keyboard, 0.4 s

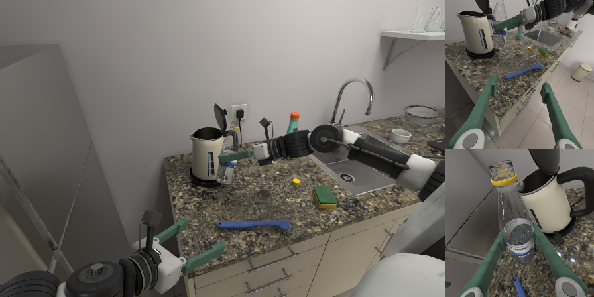R 19 446 656, -83 44 33, 51 39 76, 55. L -55 461 346, 52 43 74, 82 -1 -58, 100. Camera 634, 0 52 85, 100 0 0

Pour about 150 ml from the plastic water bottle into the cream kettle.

R> a62 r18 w10 k9 q3 j5 x3
